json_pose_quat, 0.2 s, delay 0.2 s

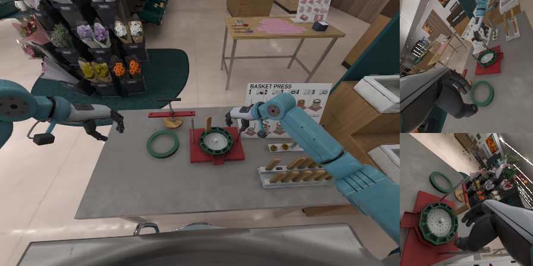R 514 -182 203, 15 -6 -99, 63 77 5, 39, tips 15 20 124, 24 74 126, 7 74 125. L 417 271 312, 0 0 -100, -70 71 0, 35, tips 15 -22 124, 24 -72 125, 7 -72 125. Base. Head -3 53. Camera 112 -4 696, 60 -3 -80, -5 -100 0
{"right": {"position": [0.514, -0.182, 0.203], "rotation": [0.081, 0.338, 0.938, -0.002], "gripper": 0.039, "thumb": [0.015, 0.020, 0.124], "index": [0.024, 0.074, 0.126], "middle": [0.007, 0.074, 0.125]}, "left": {"position": [0.417, 0.271, 0.312], "rotation": [0.001, 0.381, -0.925, 0.001], "gripper": 0.035, "thumb": [0.015, -0.022, 0.124], "index": [0.024, -0.072, 0.125], "middle": [0.007, -0.072, 0.125]}, "base": [0.000, 0.000, 0.000], "head": [-0.051, 0.923]}

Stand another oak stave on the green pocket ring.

{"right": {"position": [0.448, -0.263, 0.201], "rotation": [0.048, 0.246, 0.968, 0.007], "thumb": [0.016, 0.019, 0.124]}, "left": {"position": [0.416, 0.271, 0.312], "rotation": [0.000, 0.381, -0.925, 0.000], "thumb": [0.015, -0.021, 0.124], "middle": [0.006, -0.072, 0.125]}}
